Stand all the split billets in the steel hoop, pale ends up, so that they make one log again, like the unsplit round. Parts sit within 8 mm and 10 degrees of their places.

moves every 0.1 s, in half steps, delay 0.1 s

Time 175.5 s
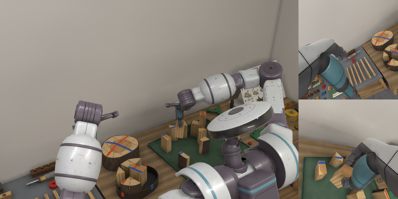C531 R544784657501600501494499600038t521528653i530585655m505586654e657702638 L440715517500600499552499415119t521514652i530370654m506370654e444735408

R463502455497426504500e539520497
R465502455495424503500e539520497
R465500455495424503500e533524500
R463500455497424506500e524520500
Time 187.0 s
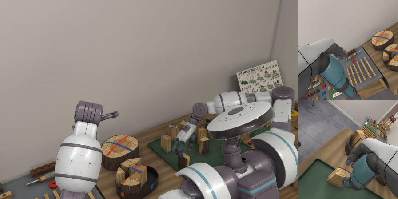C531 R550812621498600498421497438041t522528653i530588655m506590655e679738639 L440715517500600499552499415119t521514652i530370654m506370654e444735408

R502518500
hold
hold
hold
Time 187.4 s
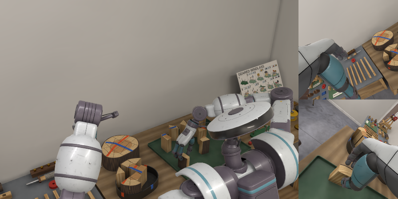C531 R550816621498600499421497438042t522527653i530589655m506590655e678739640 L440715517500600499552499415119t521514652i530370654m506370654e444735409

Rt500503500i500496500m500496500
Rt500504500i500495500m500494500
Rt500504500i500495500
Rt500504500i500495500m500494500
Rt500504500i500495500m500494500
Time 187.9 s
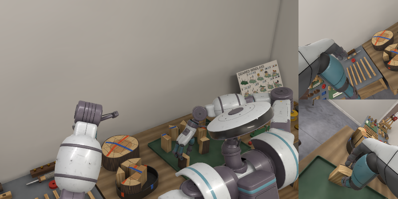C531 R550816621498600499421497438034t522530653i530585655m506585655e678739640 L440715517500600499552499415119t521514652i530370654m506370654e444735409

Ri500495500m500494500
Rt500504500i500494500m500494500
Rt500499500i500497500m500500499
Rt500506499i500496499m500498499
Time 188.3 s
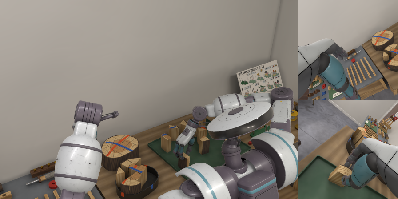C531 R550816621498600499421497438027t522532653i530579655m506579655e678739640 L440715517500600499552499415119t521514652i530370654m506370654e444735409

Rt501514497i499493498m500496498
Rt501520495i499490496m500494498
Rt501518495
R500482500t501518495i500488496m500493498
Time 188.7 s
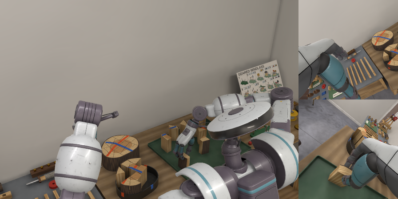C531 R550816621498600499421497438025t522534653i530578655m506579655e678739640 L440715517500600499552499415119t521514652i530370654m506370654e444735409

R500448500
R500412500e505466495
R500386498e507452493
R497384495500494500500e494456497
